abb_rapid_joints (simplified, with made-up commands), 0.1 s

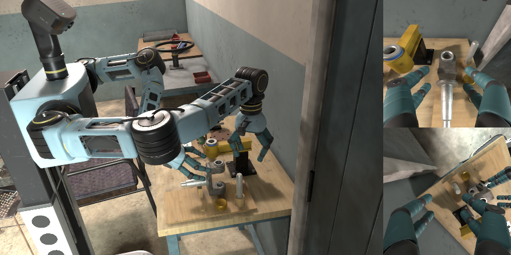R joints 94 33 -87 69 -89 97 73, 578 -211 226, 0 0 -100, -80 60 0, 53, tips 19 -34 131, 19 35 131, -19 34 131, -19 -34 131. L joints 101 -14 -121 102 -136 83 39, 447 -105 126, 82 -3 -58, -3 -100 0, 63, tips 19 40 131, 19 -40 131, -19 -40 131, -19 40 131. Torso joints 724. Base. Camera 325 -910 715, 11 87 -47, 98 -17 -9
T_ROB_R: MoveAbsJ [94.4,33.3,-86.6,68.8,-88.7,96.8,72.5], v10, fine, tool0;
T_ROB_R: g_MoveTo 52.8;
T_ROB_R: Set_thumb [18.6,-34.2,131.0];
T_ROB_R: Set_index [18.6,34.8,131.0];
T_ROB_R: Set_middle [-18.6,34.1,131.3];
T_ROB_R: Set_ring [-18.6,-33.7,130.7];
T_ROB_L: MoveAbsJ [101.2,-14.1,-121.3,101.6,-135.9,83.4,39.0], v10, fine, tool0;
T_ROB_L: g_MoveTo 63.4;
T_ROB_L: Set_thumb [18.6,39.8,131.2];
T_ROB_L: Set_index [18.6,-39.8,131.0];
T_ROB_L: Set_middle [-18.6,-39.8,131.0];
T_ROB_L: Set_ring [-18.6,39.8,131.4];
Set_torso [723.7];
Set_base [0.0,0.0,0.0];

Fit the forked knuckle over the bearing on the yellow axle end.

T_ROB_R: MoveAbsJ [94.4,33.4,-86.6,68.9,-88.7,96.8,72.6], v10, fine, tool0;
T_ROB_R: Set_thumb [18.6,-34.0,131.0];
T_ROB_R: Set_index [18.6,34.6,131.0];
T_ROB_R: Set_ring [-18.6,-33.8,130.8];
T_ROB_L: MoveAbsJ [97.8,-13.4,-122.8,97.5,-139.5,81.1,37.2], v200, fine, tool0;
T_ROB_L: g_MoveTo 63.6;
T_ROB_L: Set_thumb [18.6,39.9,130.8];
T_ROB_L: Set_ring [-18.6,39.9,130.9];
Set_base [0.0,0.1,0.0];
